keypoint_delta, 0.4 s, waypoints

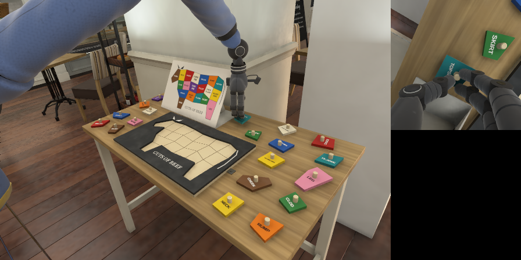R 143 467 939, 1 100 0, -32 0 -95, 1, tips 0 -13 177, 15 14 179, -15 8 177. Base. Camera 529, -5 49 87, 100 10 0

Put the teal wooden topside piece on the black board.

R500491500499500495502500503t500504498i500494498m500500500 B500500500
